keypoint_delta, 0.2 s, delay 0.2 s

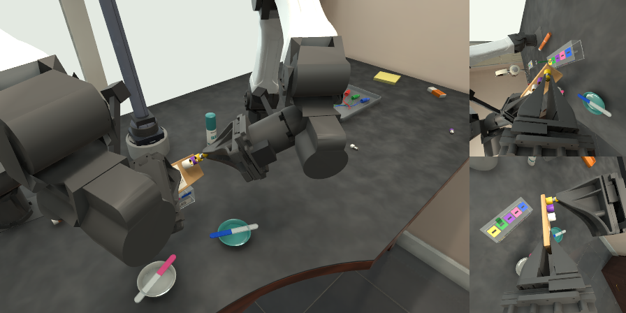R -93 294 335, 38 72 58, 87 -49 4, 8. L -43 311 416, -87 49 -3, 49 87 -8, 9. Camera 447, 0 61 79, 100 0 0

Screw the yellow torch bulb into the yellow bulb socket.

R500500500507496500493504500 L500501499494487483508514518
